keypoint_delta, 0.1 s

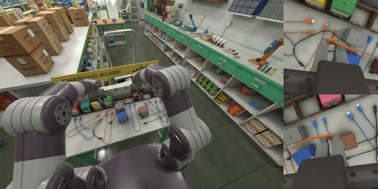R -35 540 497, -5 94 35, 99 0 14, 11. L -295 535 422, -16 93 32, 90 1 44, 16. Base. Camera 769, 0 75 67, 100 0 0

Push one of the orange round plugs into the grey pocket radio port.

R496500499511499501491499498 L496500499487501493515501507 B500501500
